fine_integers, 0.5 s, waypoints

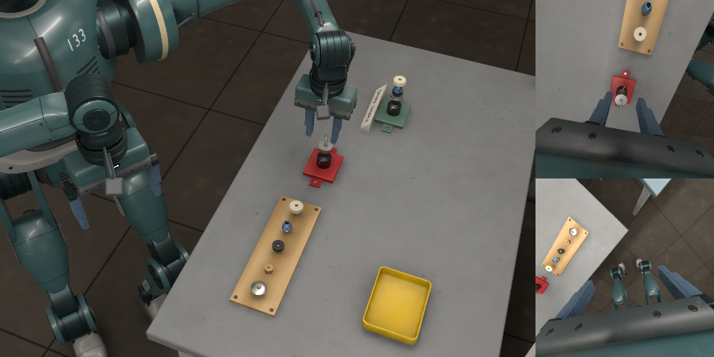R 416 -7 276, 0 0 -100, 0 -100 0, 110. L 354 437 139, 0 -1 -100, -82 -58 0, 42. Base. Camera 1055 -149 1046, -55 36 -76, 54 84 0
41603,-677,27572,-31411,-1,6,11000,35403,43729,13860,27851,-14453,64,4203,0,0,0

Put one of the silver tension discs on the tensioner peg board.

41636,-684,27562,-31418,0,2,11000,33515,46519,12223,27915,-14414,-109,4203,-4,-1,-2
